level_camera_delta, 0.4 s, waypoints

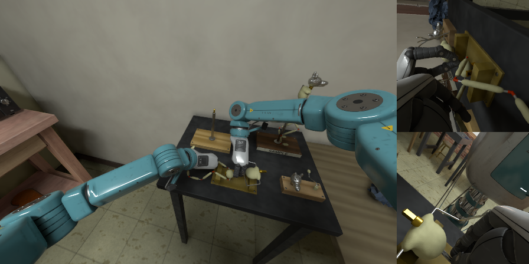R 149 467 327, 4 100 -4, -24 -3 -97, 0, tips 14 45 124, 21 53 126, 4 52 125. L 33 458 378, 5 70 72, -100 1 6, 12, tips 4 -26 123, 18 -62 124, 6 -43 63. Base. Head -6 40. Camera 1379, 0 64 77, 100 0 0

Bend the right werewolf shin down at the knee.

R500506499499500500500t502505498i499495498m500498500 L505510501487488466488t512489499i498503499m500498499 B500500500 E501500
